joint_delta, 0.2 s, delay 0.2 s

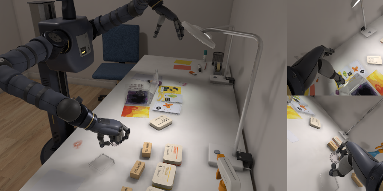R joints 50 89 -65 83 133 -40 -58, 508 -527 65, 18 10 -98, 87 45 21, 25, tips 16 19 107, 16 75 108, 6 45 64, -10 42 57, -22 41 52. L joints 114 -3 -80 58 -107 93 -120, 604 -89 370, 0 0 -100, -100 0 0, 96, tips 15 12 123, 21 -106 124, 4 -106 125, -13 -107 122, -28 -104 102. Torso joints 558. Camera 770 -1145 599, -23 86 -45, 97 26 1

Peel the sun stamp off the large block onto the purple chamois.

R550425506623121536939485t500503499i500496499m500500500r500499500l501500501 L500500500501500500501500
